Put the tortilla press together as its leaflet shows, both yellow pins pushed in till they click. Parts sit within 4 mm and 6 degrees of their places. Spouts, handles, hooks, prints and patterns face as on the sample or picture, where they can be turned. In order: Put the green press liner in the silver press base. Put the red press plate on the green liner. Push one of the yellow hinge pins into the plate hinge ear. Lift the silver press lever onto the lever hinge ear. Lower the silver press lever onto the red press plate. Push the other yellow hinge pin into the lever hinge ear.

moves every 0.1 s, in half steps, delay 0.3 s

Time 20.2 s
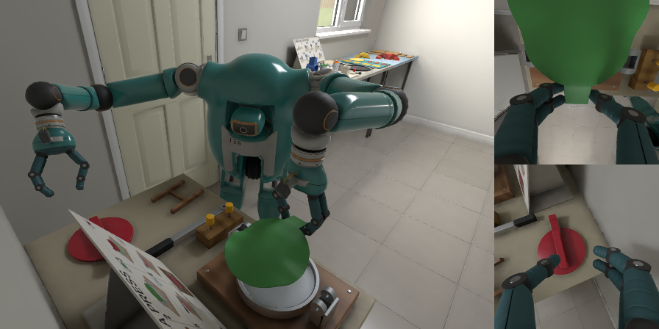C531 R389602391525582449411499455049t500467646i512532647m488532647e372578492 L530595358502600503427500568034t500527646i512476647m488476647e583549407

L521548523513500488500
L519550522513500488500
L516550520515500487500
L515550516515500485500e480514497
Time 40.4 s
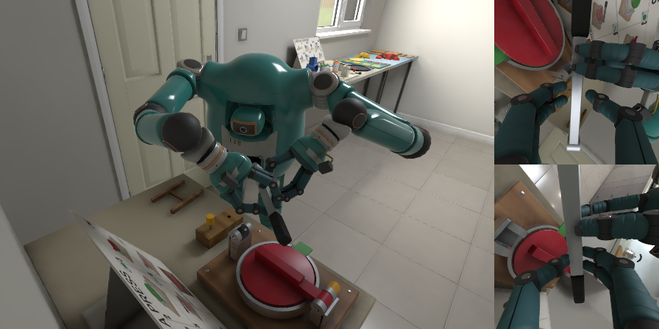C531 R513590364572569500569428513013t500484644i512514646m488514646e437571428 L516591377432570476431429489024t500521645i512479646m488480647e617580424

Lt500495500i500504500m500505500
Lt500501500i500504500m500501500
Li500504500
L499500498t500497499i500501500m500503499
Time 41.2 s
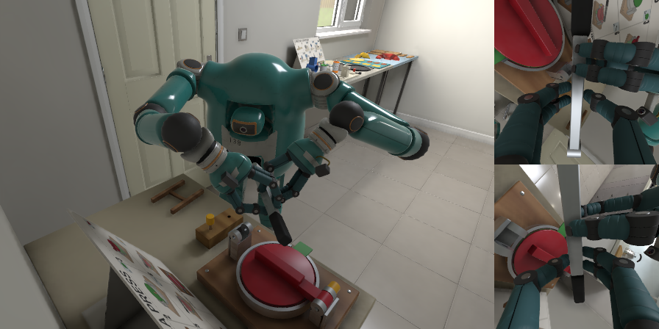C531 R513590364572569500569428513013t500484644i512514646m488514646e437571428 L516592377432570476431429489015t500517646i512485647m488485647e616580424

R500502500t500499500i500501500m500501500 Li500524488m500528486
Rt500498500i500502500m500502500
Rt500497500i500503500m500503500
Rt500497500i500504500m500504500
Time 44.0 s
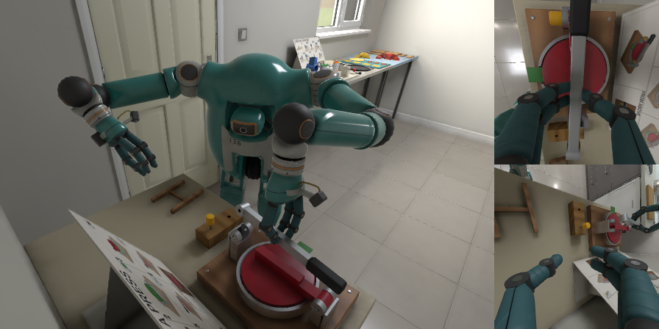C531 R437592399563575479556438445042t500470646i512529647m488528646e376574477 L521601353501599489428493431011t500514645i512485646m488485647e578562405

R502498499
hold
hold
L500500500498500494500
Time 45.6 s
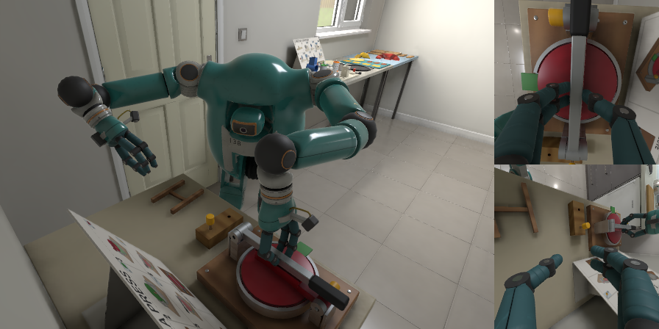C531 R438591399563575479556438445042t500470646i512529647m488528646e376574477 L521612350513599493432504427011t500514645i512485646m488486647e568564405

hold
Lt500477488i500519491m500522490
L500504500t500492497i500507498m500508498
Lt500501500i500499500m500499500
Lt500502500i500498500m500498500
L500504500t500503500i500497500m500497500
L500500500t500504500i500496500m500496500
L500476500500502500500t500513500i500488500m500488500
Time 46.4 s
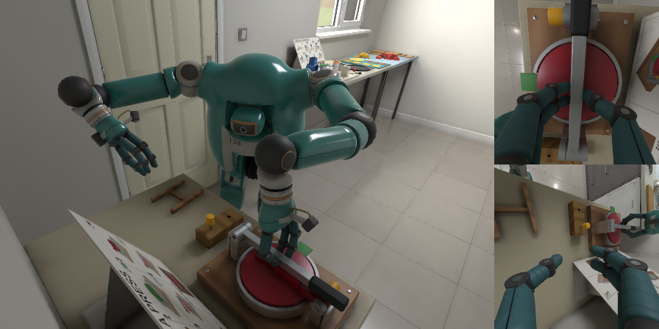C531 R438591399563575479556438445042t500470646i512529647m488528646e376574477 L521612350513599493432503427015t500516645i512484647m488484647e568564405

L497452503500506500500t500513500m500488499
L484438515502516501500t500510500
L468442532504526501500m500496500
L452462545505532503500e494468502
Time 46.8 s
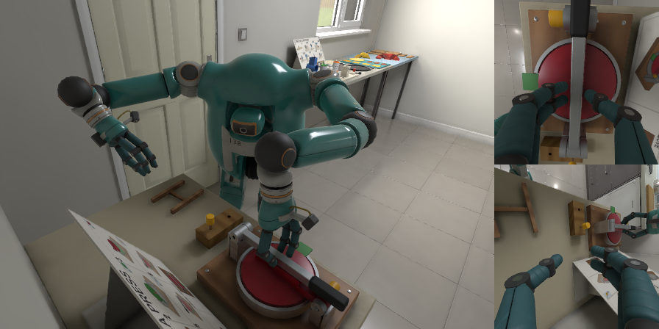C531 R438591399563575479556438445042t500470646i512529647m488528646e376574477 L521610350513599493431504427030t500524645i512477647m488477647e568564405

L444488551505536503500e494470502
L443498554505538503500e490482501
L441502556507538504500
L441502556507538504500
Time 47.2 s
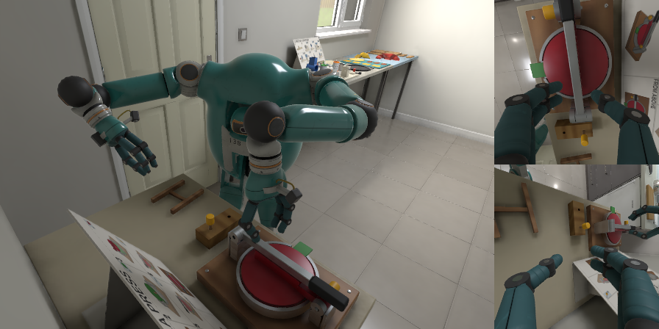C531 R437591399563575479556438445042t500470646i512529647m488528646e376574477 L513600357510599493418504443043t500531645i512471646m488471647e567557405

L441502556507538504500
L437506557505538503500
L435512558505538503500
L434518560505536503500
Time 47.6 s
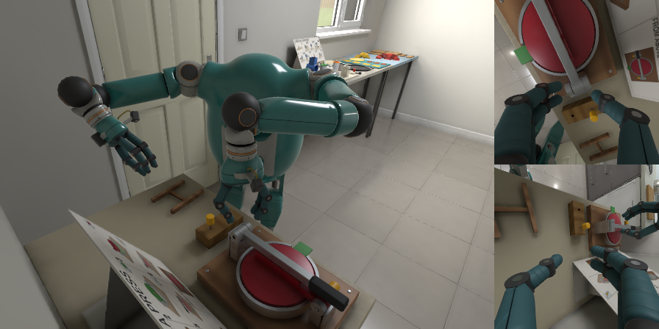C531 R438591399563575479556438445042t500470646i512529647m488528646e376574477 L500600369506600495405504468043t500531645i512471646m488471647e564555405

L437522557505532503500
L451520547505524503500
L468516532503516503500
L484510515502508501500
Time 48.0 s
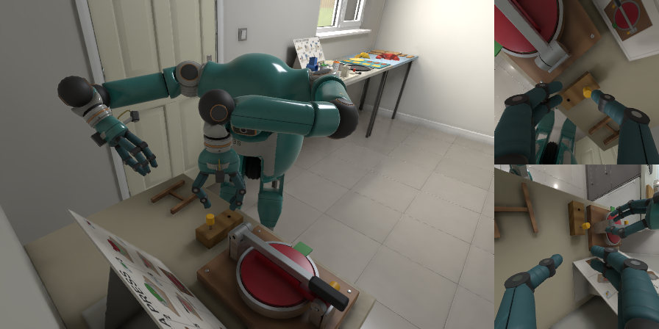C531 R438591399563575479556438445042t500470646i512529647m488528646e376574477 L486603382503600498400503496043t500531645i512471646m488471647e556557406

R500500500
L500500500500500500500
hold
L500502500t500496500i500504500m500505500
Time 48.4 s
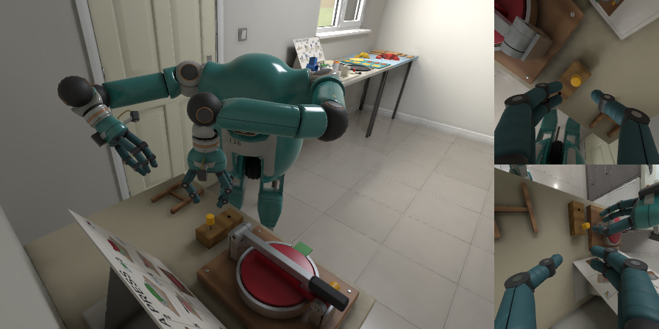C531 R438591399563575479556438445042t500470646i512529647m488528646e376574477 L480606388502600500400502506043t500531645i512471646m488471647e551559406

L499516498t500495500i500505500m500506500
L499532498t500495500
L500542500t500495500i500505500m500506500
L500546500501500502500t500495500i500505500m500506500
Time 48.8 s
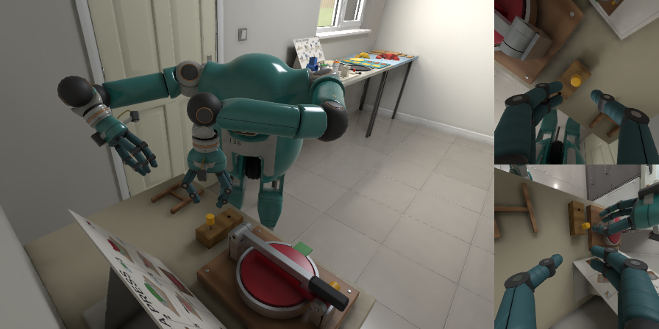C531 R437591399563575479556438445042t500470646i512529647m488528646e376574477 L480607388502600500400502506039t500529645i512472646m488473647e551559406

L500544500t500495500i500505500m500506500
L500538500t500495500i500505500m500506500
L498526501t500495500i500505500m500506500
L500516500t500495500i500505500m500506500
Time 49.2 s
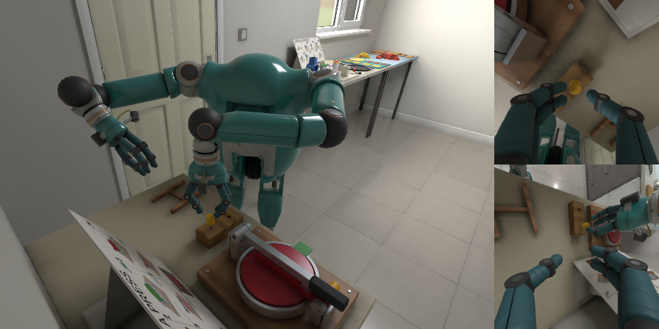C531 R437591399563575479556438445042t500470646i512529647m488528646e376574477 L480616388501600500400501506027t500523645i512478646m488480647e551564406

L500508500498500501500t500495500i500505500m500506500
Lt500495500i500505500m500506499
Lt500499500i500501500m500502499
Lt500487494i500509496m500510495
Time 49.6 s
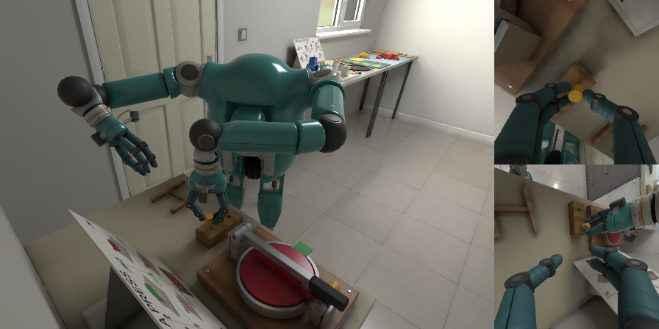C531 R437591399563575479556438445042t500470646i512529647m488528646e376574477 L480621388501600500400501506015t500517645i512484647m488486647e552567407

Lt500475487i500518492m500519491
Lt500468481i500524488m500525487
Lt500470482
Li500525488m500525487
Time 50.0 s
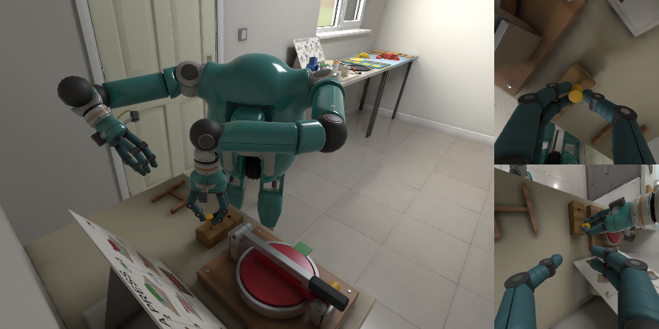C531 R437591399563575479556438445042t500470646i512529647m488528646e376574477 L480621388501600499400501506012t500516645i512486646m488488646e552567407

L500496500
L500478500
L500458500
L500444500
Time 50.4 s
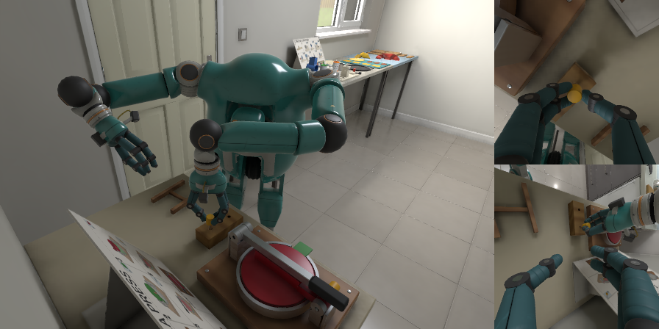C531 R437591399563575479556438445042t500470646i512529647m488528646e376574477 L480621388501600499400501506009t500513644i512486646m488488646e552567407

L502440501499500504500
L515452502496500516500
L530474502493500527500
L538490504491500534500
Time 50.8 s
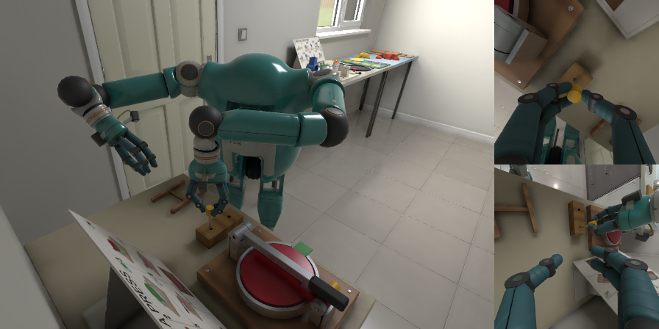C531 R437591399563575479556438445042t500470646i512529647m488528646e376574477 L480612388501600499400501506009t500513644i512486646m488488646e552563406

L539498506490500536500
L537502506490502536500
L537502504490502536500
L538502504490500536500
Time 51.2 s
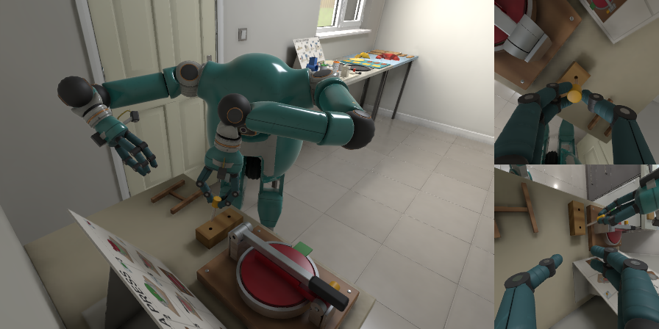C531 R438591399563575479556438445042t500470646i512529647m488528646e376574477 L486607388480598493402481507009t500513644i512486646m488488646e567563405

L538502504490500538500
L537504504490500538500
L537504504490500536500
L537504504489500534500
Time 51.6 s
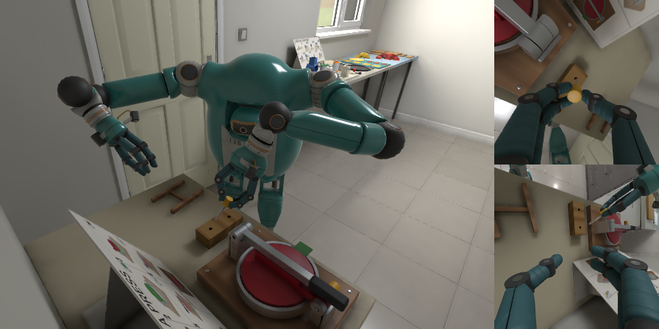C531 R437591399563575479556438445042t500470646i512529647m488528646e376574477 L493607389454588485411455510009t500513644i512486646m488488646e589571408

L537504504489498534500
L537506504488496537500
L537508504488494537500
L534510503487492535500
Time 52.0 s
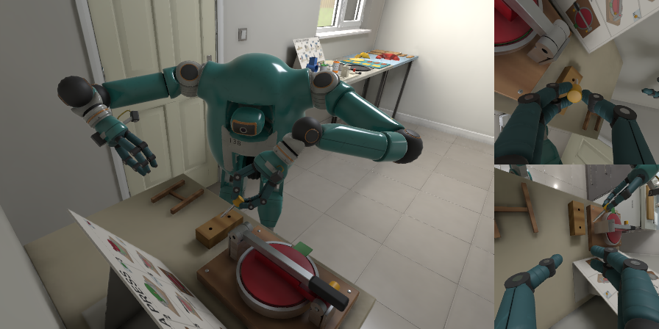C531 R437591399563575479556438445042t500470646i512529647m488528646e376574477 L501607390433571479426434515009t500513644i512486646m488488646e609580419

L532510501485488534500
L532510501484486532500
L530510504484484530500
L528512502483480528500t500472484i500526487
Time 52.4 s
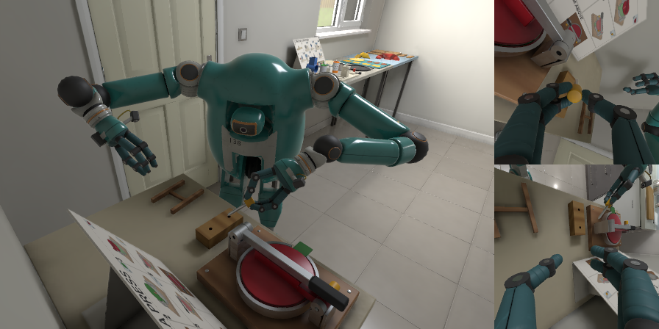C531 R437591399563575479556438445042t500470646i512529647m488528646e376574477 L508609390418548469445419519009t500513644i512486646m488488646e624588433

L525514501482476524500
L522516498483472519500
L518516499484470517500e439628613
L516516498485468515500e415624616
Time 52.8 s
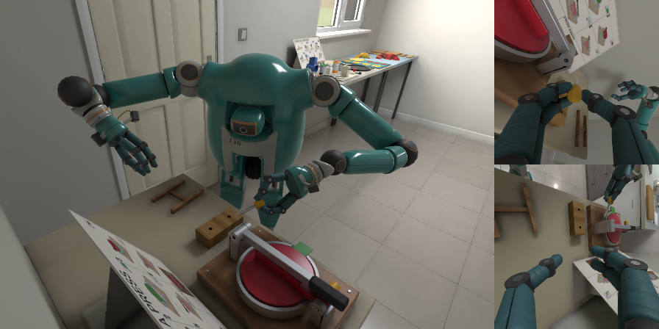C531 R437591399563575479556438445042t500470646i512529647m488528646e376574477 L514611391415525453460411524009t500513644i512486646m488488646e630602450

L513516496489468512500e408600607
L510512497491476507500e421566581
L506508498493484504500
L504506499497490503500
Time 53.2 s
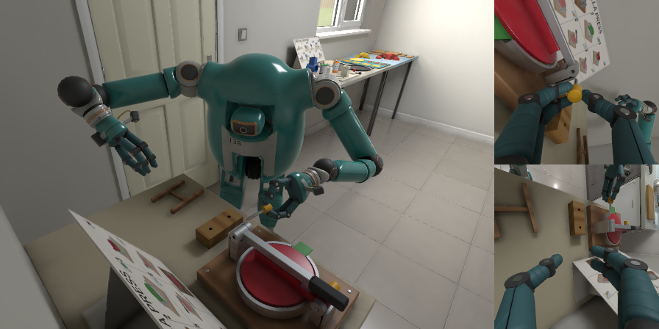C531 R437591399563575479556438445042t500470646i512529647m488528646e376574477 L518614390426509434466410526009t500513644i512486646m488488646e618627473

hold
L498498501500500500500
L498500499
hold
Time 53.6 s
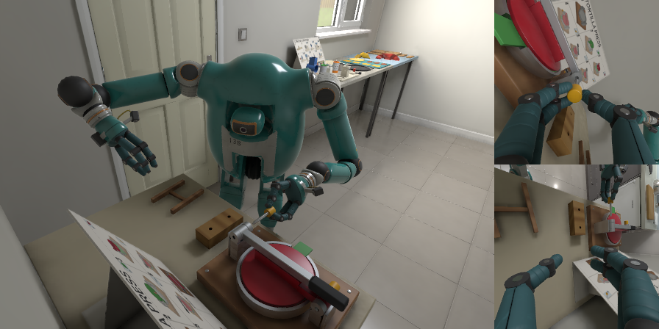C531 R437591399563575479556438445042t500470646i512529647m488528646e376574477 L519615390433504426466410526009t500513644i512486646m488488646e606637486

L492502494
L487500489500498500500e470514498
L487500489e466516499
L489500491e475512499
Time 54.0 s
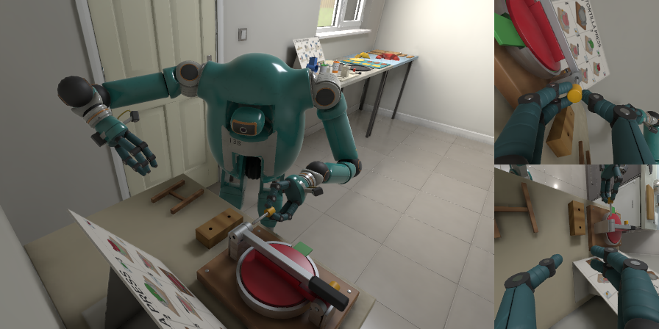C531 R437591399563575479556438445042t500470646i512529647m488528646e376574477 L519615389433505426465410526009t500513644i512486646m488488646e605637486

L490500486e477508494
L487500483e474508489
L482502480e466512489
L479502479e457514489
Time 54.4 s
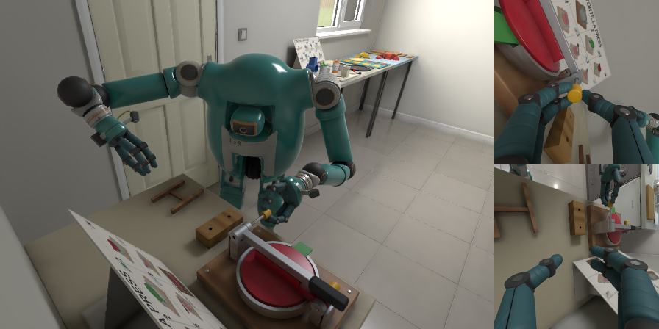C531 R437591399563575479556438445042t500470646i512529647m488528646e376574477 L516615387434505425465410525009t500513644i512486646m488488646e600640485

L479498477e455512488
L479500477e453510488
L478502475500498500500e456508485
L474502474e462506482
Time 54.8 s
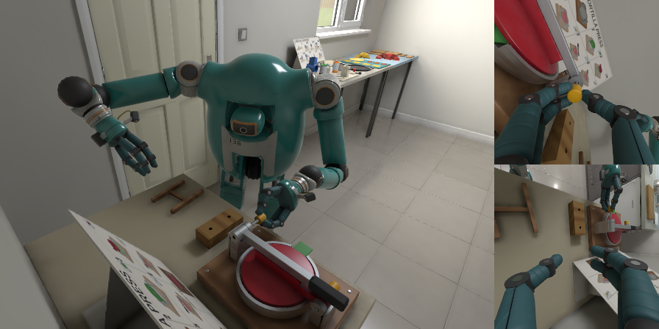C531 R437591399563575479556438445042t500470646i512529647m488528646e376574477 L512615383433504426465410526009t500513644i512486646m488488646e593642482

L473502472e469504478
L478500475e475500478
L481502478e480500481
L484502482t500471483i500524488e485500484
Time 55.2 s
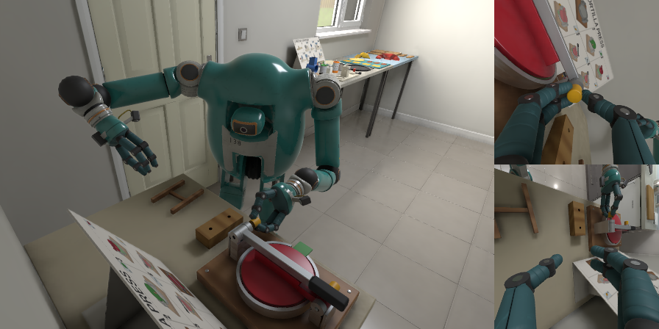C531 R438591399563575479556438445042t500470646i512529647m488528646e376574477 L508615379434504425465410526009t500513644i512486646m488488646e584644480

L484502480e487500483
L484502482e490498486
L490502486e495498491
L493502491e498500494
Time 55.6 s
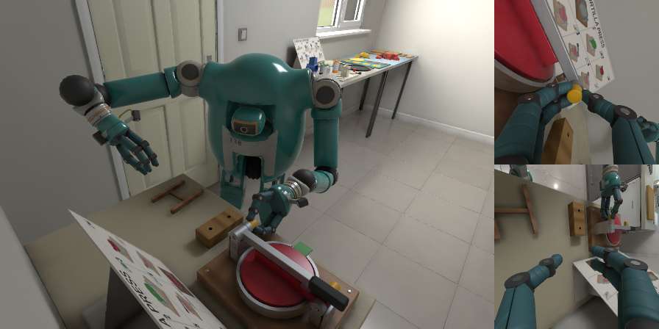C531 R438591400563575479556438445042t500470646i512529647m488528646e376574477 L506615377434504425465410526009t500513644i512486646m488488646e581644478

L496502495e501500498
L499502498e502500501
L502502499e502500501
L502502501e502500501
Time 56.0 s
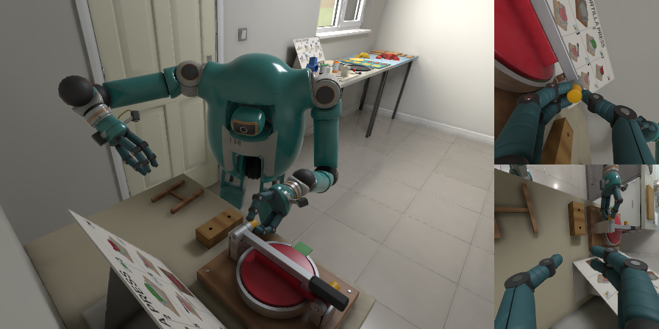C531 R438591399563575479556438445042t500470646i512529647m488528646e376574477 L506615377434504425465410526009t500513644i512486646m488488646e582644478

Le502500501
hold
hold
L502502499t500478488i500519492m500519491
Lt500492497i500507498m500507498
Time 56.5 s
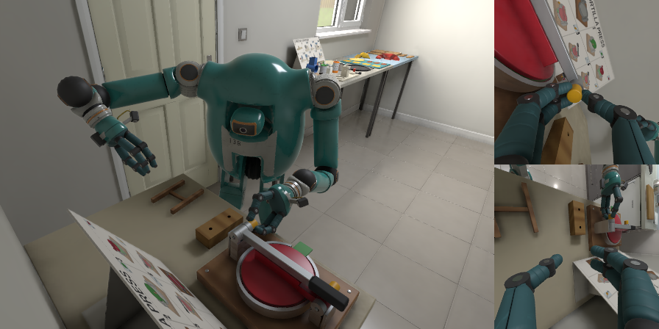C531 R437591399563575479556438445042t500470646i512529647m488528646e376574477 L507615377434504425465410526009t500513644i512486646m488488646e582644479

L502502499t500501500i500499500m500499500
Lt500502500i500498500m500498500
L499500498t500502500i500496500m500497500
L502500501t500503500i500496500m500496500
L512498513t500513500i500487500m500484500
L527498528t500521500i500485500m500480500
L540494538t500515501m500484500
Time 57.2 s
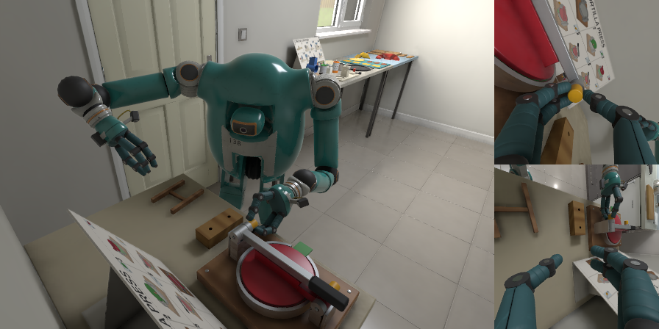C531 R437591399563575479556438445042t500470646i512529647m488528646e376574477 L507616377434504425465410526015t500517644i512483646m488486646e582644479

L550488544t500507501m500492500
L555476538
L554466528
L544466515
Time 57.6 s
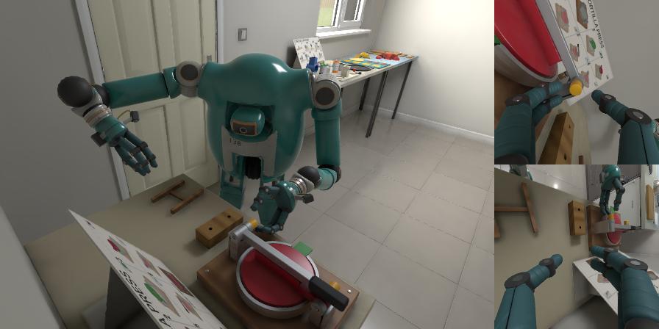C531 R437591399563575479556438445042t500470646i512529647m488528646e376574477 L512615382434504425465410525047t500534645i512470646m488469646e587643484

L528472504
L512484499
L504494499
hold
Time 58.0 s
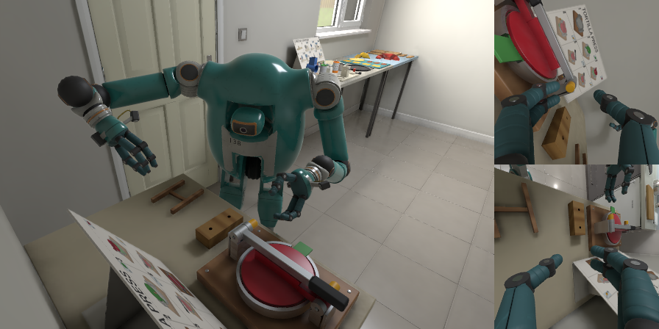C531 R437591399563575479556438445042t500470646i512529647m488528646e376574477 L523609389434504425465410525050t500534646i512467646m488467646e597641489

hold
hold
hold
hold
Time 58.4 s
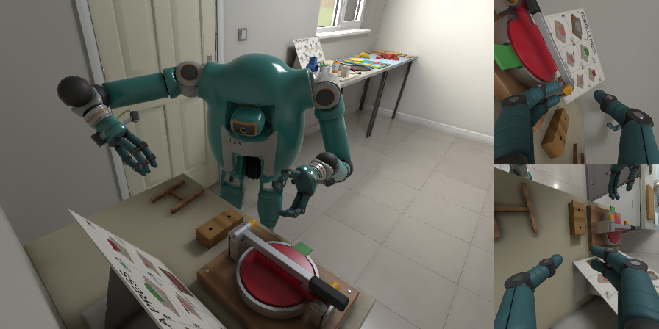C531 R437591399563575479556438445042t500470646i512529647m488528646e376574477 L525607389434504425465410525050t500534646i512467646m488467646e599640488

hold
hold
hold
hold
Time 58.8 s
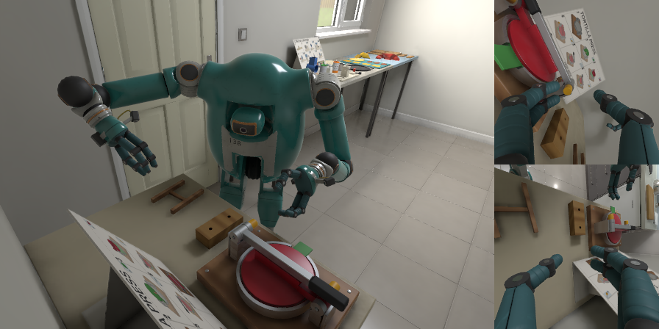C531 R437591399563575479556438445042t500470646i512529647m488528646e376574477 L525607389434504425465410525050t500534646i512467646m488467646e599640488

hold
